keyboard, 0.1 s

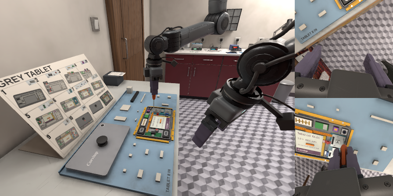R 28 279 597, 0 100 0, -23 0 97, 15. L 167 257 285, -16 96 23, 82 0 58, 94. Base. Camera 395, -1 47 88, 100 1 0

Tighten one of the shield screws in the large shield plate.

R> e10 x3
